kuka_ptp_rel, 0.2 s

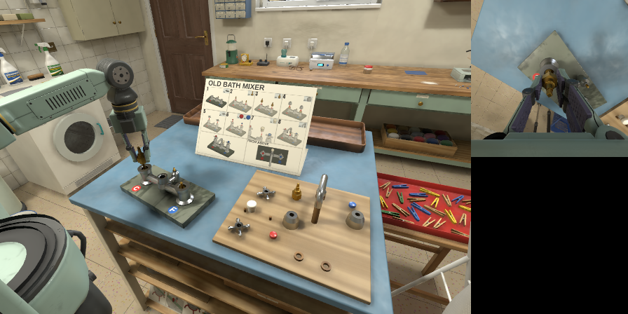R joints -84 103 78 100 75 99 -56, 643 264 126, 0 0 -100, 61 -79 0, 25. Torso joints 618. Base. Camera 216 -256 508, 76 35 -56, 40 -92 -4

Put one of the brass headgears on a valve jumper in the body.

PTP_REL {A1 -0.05, A2 -0.14, A3 0.15, A4 0.15, A5 0.14, A6 -0.15, A7 -0.03}
GRIP(0.0)
